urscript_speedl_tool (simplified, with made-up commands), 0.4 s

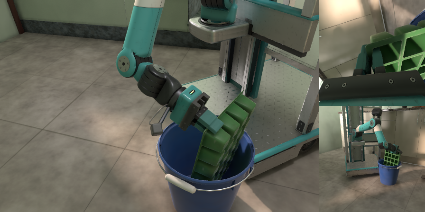R 108 398 460, 73 39 -56, -31 92 24, 7. Camera 803, -3 58 81, 100 5 0

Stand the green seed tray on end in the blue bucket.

speedl(in_tool([0.000, 0.001, -0.003, 0.01, 0.00, 0.00]), a=5)
rq_move(192)
